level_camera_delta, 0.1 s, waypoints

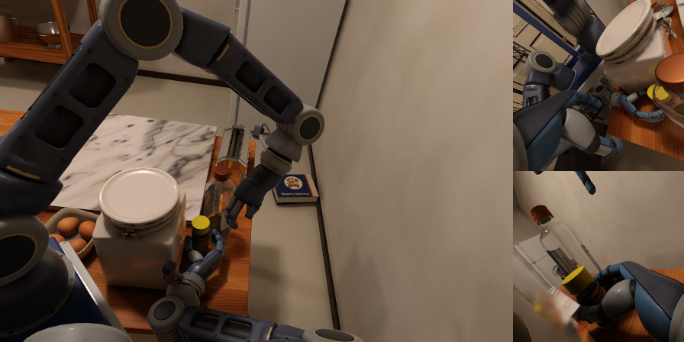R -43 687 521, -34 8 94, 94 0 34, 50, tips 13 8 104, 18 71 105, 3 70 105, -10 71 102. L 49 533 477, 0 100 0, 66 0 75, 64, tips 12 -1 104, 20 -77 105, 5 -77 105, -9 -34 55. Camera 1487, 9 66 75, 99 -13 0

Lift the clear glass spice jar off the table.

R499500503500502499501t500499500i500500500m500499500r500500500 L500500500500500500499t500500501i500500501r500500502
